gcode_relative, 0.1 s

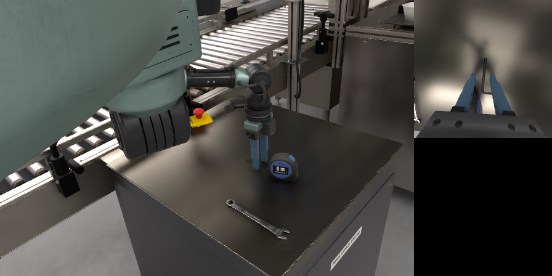R 448 120 852, 0 0 -100, 99 13 0, 32. Camera -175 -388 1420, 56 65 -51, 71 -70 -10

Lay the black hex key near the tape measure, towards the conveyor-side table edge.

G4 P0
